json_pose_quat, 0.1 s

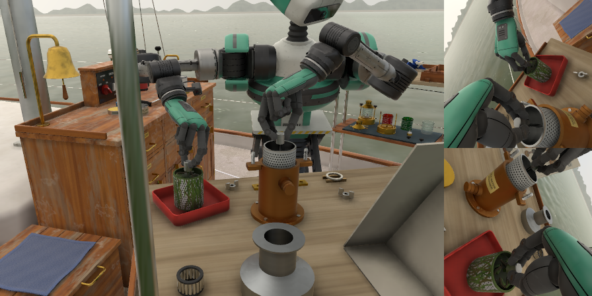R 574 -316 994, 27 -15 -95, 61 79 5, 8, tips 16 36 124, 24 56 125, 6 62 125, -10 43 56, -22 42 51. L 603 -119 1068, 23 -5 -97, -1 100 -6, 8, tips 15 -32 124, 23 -53 125, 7 -59 125, -10 -43 56, -22 -42 51. Base. Camera 1340 -216 1309, -94 -3 -35, -3 100 -1
{"right": {"position": [0.574, -0.316, 0.994], "rotation": [0.152, 0.324, 0.933, -0.029], "gripper": 0.008, "thumb": [0.016, 0.036, 0.124], "index": [0.024, 0.056, 0.125], "middle": [0.006, 0.062, 0.125], "ring": [-0.010, 0.043, 0.056], "little": [-0.022, 0.042, 0.051]}, "left": {"position": [0.603, -0.119, 1.068], "rotation": [0.117, -0.009, 0.993, -0.028], "gripper": 0.008, "thumb": [0.015, -0.032, 0.124], "index": [0.023, -0.053, 0.125], "middle": [0.007, -0.059, 0.125], "ring": [-0.010, -0.043, 0.056], "little": [-0.022, -0.042, 0.051]}, "base": [0.000, 0.000, 0.000]}

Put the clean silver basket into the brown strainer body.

{"right": {"position": [0.574, -0.315, 0.989], "rotation": [0.153, 0.324, 0.933, -0.028], "gripper": 0.000, "thumb": [0.017, 0.052, 0.119], "index": [0.023, 0.050, 0.123], "middle": [0.006, 0.052, 0.121], "ring": [-0.011, 0.043, 0.056], "little": [-0.021, 0.041, 0.052]}, "left": {"position": [0.603, -0.119, 1.035], "rotation": [0.117, -0.009, 0.993, -0.029], "gripper": 0.000, "thumb": [0.016, -0.048, 0.119], "index": [0.022, -0.045, 0.122], "middle": [0.006, -0.050, 0.122], "little": [-0.021, -0.042, 0.051]}}
